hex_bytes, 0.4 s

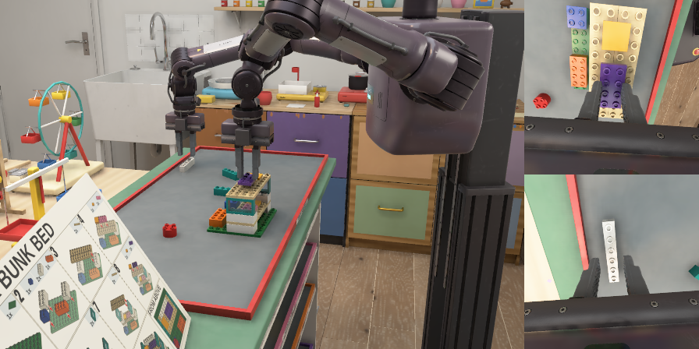R -235 470 1633, 0 100 0, 98 0 -21, 30. L -33 395 1194, 0 100 0, 97 0 -25, 25. Base. Camera 530, 0 32 95, 100 0 0

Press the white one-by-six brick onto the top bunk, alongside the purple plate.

7F080B807800800800BAD7F6803804800800800DE6800800800
